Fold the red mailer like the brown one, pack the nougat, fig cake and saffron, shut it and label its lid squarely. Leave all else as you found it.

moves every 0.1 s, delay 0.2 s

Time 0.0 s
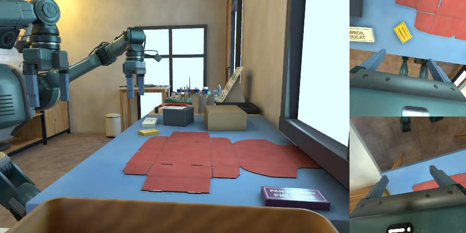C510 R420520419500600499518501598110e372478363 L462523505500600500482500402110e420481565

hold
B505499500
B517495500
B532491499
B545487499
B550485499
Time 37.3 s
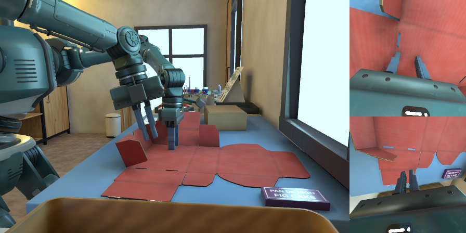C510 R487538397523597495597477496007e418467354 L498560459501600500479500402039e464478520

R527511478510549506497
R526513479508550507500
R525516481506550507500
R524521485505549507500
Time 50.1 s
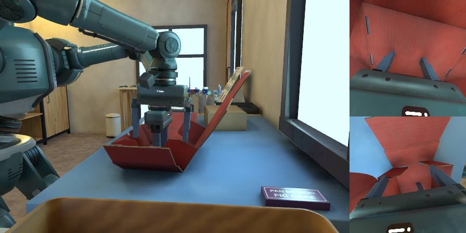C510 R488540409493600501401493513110e430465371 L489560445501600499479499402068e464477510

R491511501500500503500
R494513501500500498489
R499513500500500498500
R504513500500501500462
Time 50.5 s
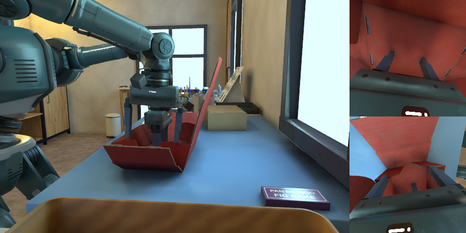C510 R483541411492600501401492513110e429464370 L489560445501600499479499402068e464477510

R507515501500502499500
R506516502500503497500
R503515502
R501513501
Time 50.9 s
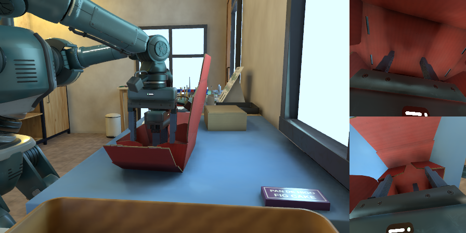C510 R485543411499600501401499516077e428464369 L489560445501600499479499402068e464477510

R500512500500500501500
hold
R500512499
L500512501
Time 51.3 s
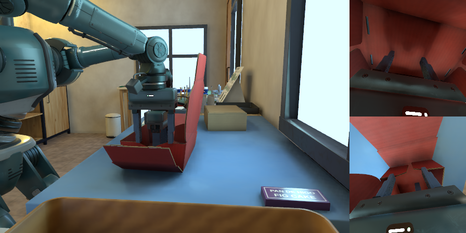C510 R485543412501600500401501517070e428463369 L489560445501600499479499402068e464477510

L500499503500500498500
L501482507500500496460
L506460513499500493460
L510449520499500492460
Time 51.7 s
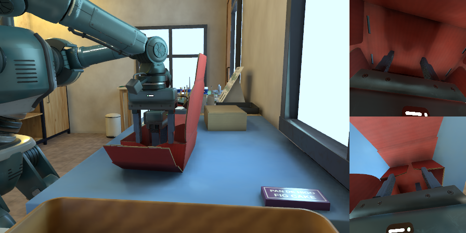C510 R485543412501600500401501517070e428463369 L488559446503600499479500402070e464477511

L512454530499500491460e489466535
L514465536498499491460e487472539
L517477546498499492460e486482546
L518490553499500492466e486493550
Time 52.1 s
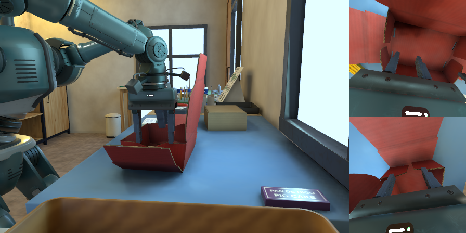C510 R485543412502600500401501517070e428463369 L492539457515599497479500402038e460463522

L519496557498500492500e484498552
L519497557498500491500
L521498555498500491500e481514552
L523502553499500492500e482522547
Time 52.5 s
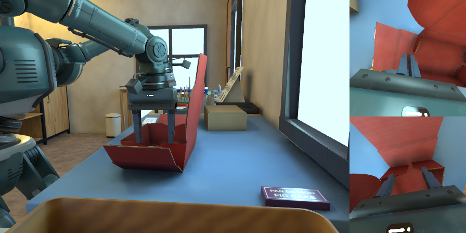C510 R485543412502600500401502517070e428463369 L500533483530595493480500402000e452459550

L524509550499499492500e483527542
L522518542499499492500e486528533
L513533521499500493500
L505541499499500495500
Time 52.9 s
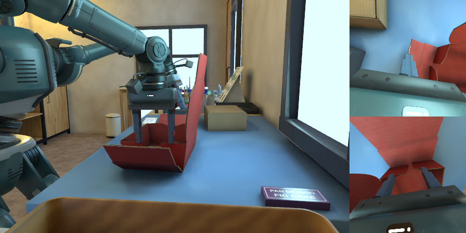C510 R485543412502600500401502517070e428463369 L508535502540591492481500402000e446467565

L498521481
R500512499500500503496 L496493472500500499512
L495476469
R501511499500500502494 L495473469500500500524
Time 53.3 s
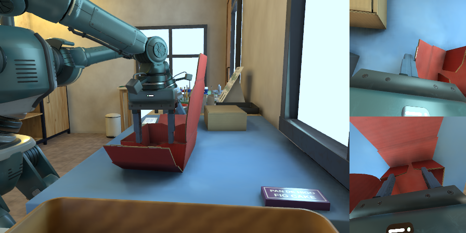C510 R485543412501600500401501517070e428463369 L510545501546588491480500402000e447474567

R501511499500500502500 L495476468e509483478
R502511499 L494481466500500501520e510484475
R503511500500499500500 L494487464e510487474
L494493465500500500520
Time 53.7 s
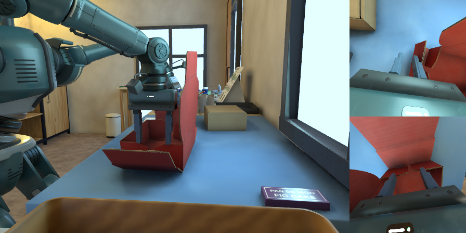C510 R485544412499600500401498517060e429464370 L506533486546588491481500402034e451466556

L496498471
L498503479500500500522
L498508484
R500510498 L499512486500500500515
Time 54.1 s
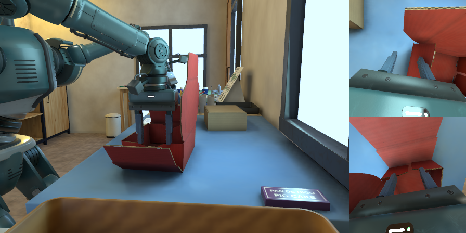C510 R485544412500600500401500516060e429464370 L504531474546588491481500402058e455464548

L499518487
L499521487
L498524488
L498526489
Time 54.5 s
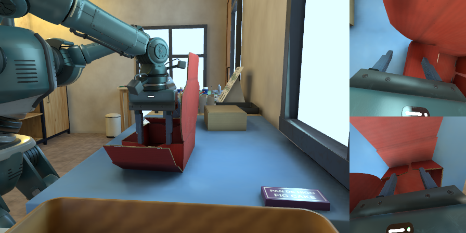C510 R485544412500600500401500516060e429464369 L503538468546588491481500402077e458466541

L499527492
L500527495500500501490
L501525498
L501522501500501500477
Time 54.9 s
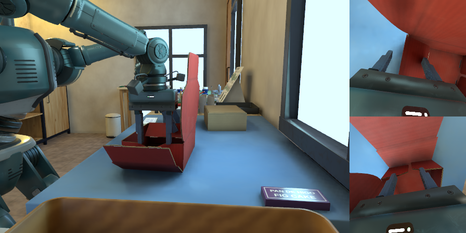C510 R485544412500600500401500516060e429464369 L502548464546588491481500402077e461471536

L501517503e502506497
L502512504501500500480
L502509504
L502506505500500501479
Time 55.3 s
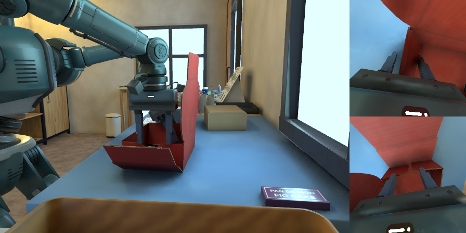C510 R485544412500600500401500516060e429464369 L502555465546588490480500402050e462474536

L502504504
L503503505501499500467
L503501506
L503501506
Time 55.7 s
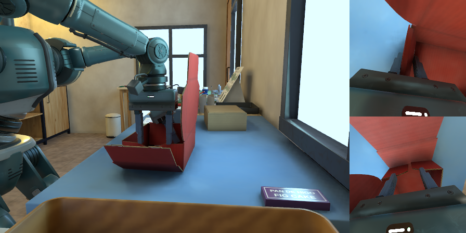C510 R485544412500600500401500516060e429464369 L502556466546588489480498402026e462475537

L502500505
L502500503
hold
hold
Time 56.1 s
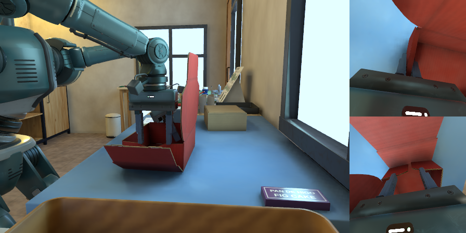C510 R485544412500600500401500516060e429464369 L503556468546588490481499402009e461475538

hold
R500501499 L500506500500500500506
R499492496499497502496 L498511500
R494479482494477499496 L498516501
R489470468490457496500 L498519501501500501506
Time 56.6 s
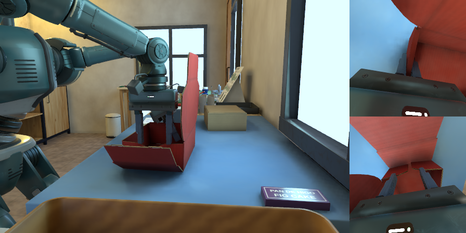C510 R485544411499600500401499516061e429463369 L503556468546588491481500402009e462475538

R488473464489455497496 L499519501
R490483468490464499500 L499522501
R496493481493480500500
R500499493497493500496 L500519501
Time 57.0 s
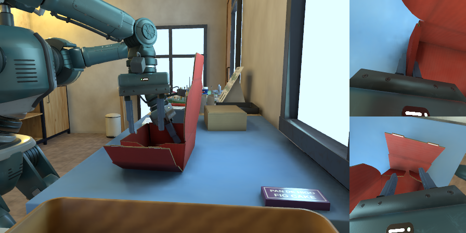C510 R481533400506599489405502467055e421458362 L502558468546589491481500402009e462476537

L500513501
R502501500500500501496 L500506501
L500505501
R500500500500501500496
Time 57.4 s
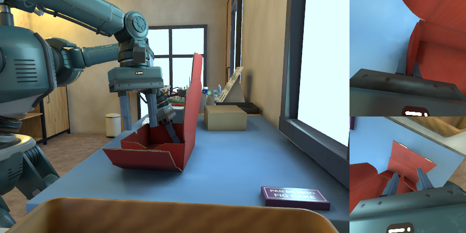C510 R479531396509598485413500451049e418457359 L502559468544589492481500402009e462476537

R500500500 L501505500
R501501500500500500496
R501501500
R500501500500500500496
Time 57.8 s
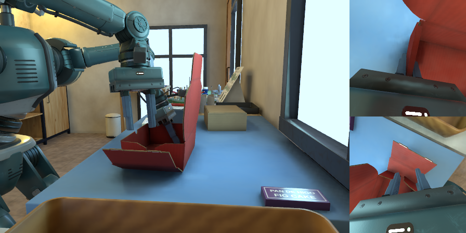C510 R479531395509598485413500451041e418457359 L502559468544589492481500402009e462476537

hold
R501500500500500500496
hold
R500501500500500501496
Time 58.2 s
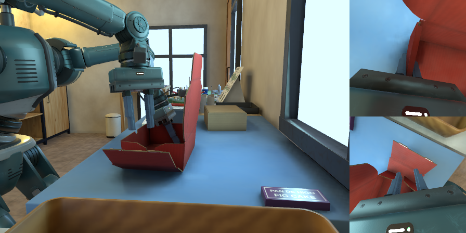C510 R479531395509598485413500451029e418457359 L502559468544589492481500402009e462476537

R500501500
R501501500500500500496
hold
R500500500500500500496
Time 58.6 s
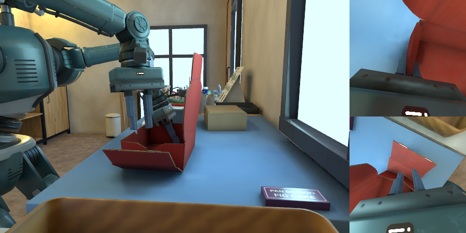C510 R479531395508598485413499451025e418457360 L502559468544589492481500402009e462476537

R500500500
R501500500500500500496
hold
R501501500500500500497
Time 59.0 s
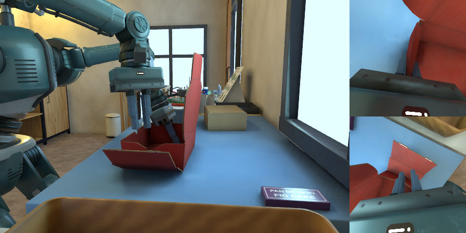C510 R479531396508598485413500451013e418457360 L502559468544589492481500402009e462476537

R500501500
R500501500500500500497
hold
R501500499500499500495
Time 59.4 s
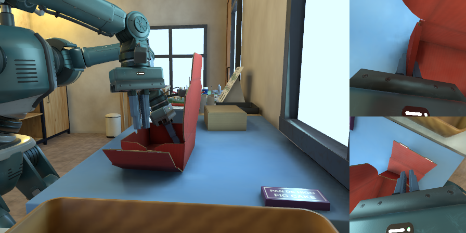C510 R480531396508598485413500451009e418457360 L502559468544589492481500402009e462476537

R498501489499492497500
R495503477497482494500
R492505464493472492500e469511466
R491506457490465490500e460521459
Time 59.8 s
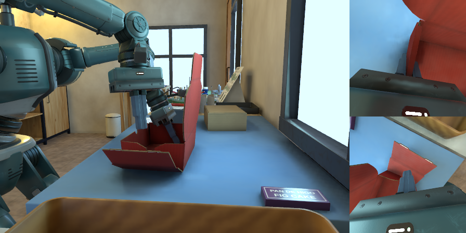C510 R479531392513598484417502444000e413457355 L502559468544589491481500402009e462476537

R495514460491463490500e460530461
R499524469493464493500e467531470
R503533486495471496500e484531482
R506538503498481498500e502526494
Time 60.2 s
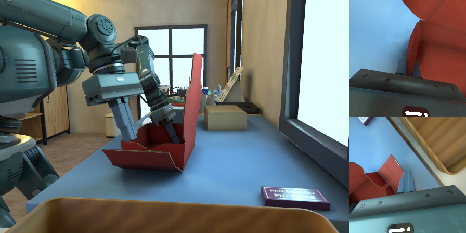C510 R476536376534593485456502410000e398468339 L502559468544589492481500402009e462476537

R507521517499491500500
R507497526500497500512
R507478529
R507473529500500500526
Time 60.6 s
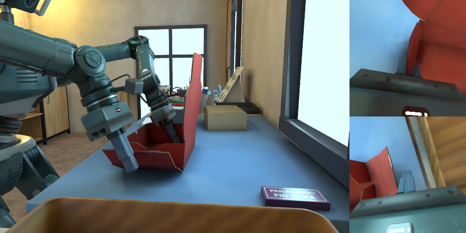C510 R478547377539591491479500402000e399475338 L502559468544589492481500402009e462476537

R508475531
R508479534500500501524
R508485535e522486521
R508489535501500500521e522487523
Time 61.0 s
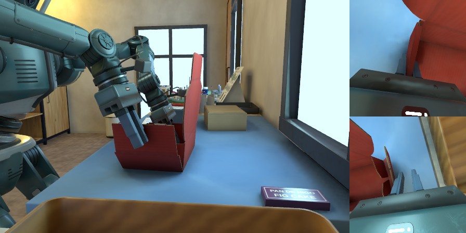C510 R481536392540591491479500402029e409468346 L502559468544589492481500402009e462476537

R507495530
R506500523500500500521
R505506517
R504511515500500500515
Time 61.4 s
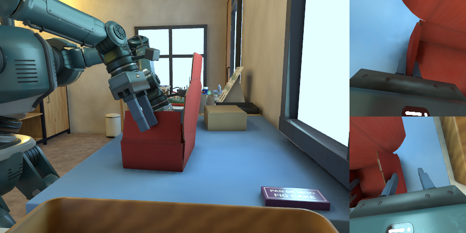C510 R484532404539592492479500402055e415464352 L502559468544589492481500402009e462476537

R503516513
R503520513
R503523512
R502526511
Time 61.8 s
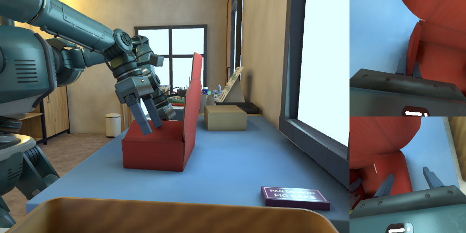C510 R485536410539592491479499402077e421466357 L502559468544589492481500402009e462476537

R502527508
R501527505500500500490
R501524501
R500522499500499500477e504508502
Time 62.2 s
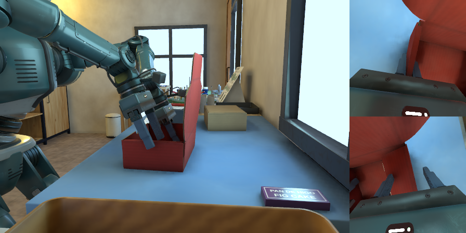C510 R486546415539592491479500402078e425470361 L502559468544589492481500402009e462476537

R500518497
R500513496500500500481
R500509495
R499506495500500500479
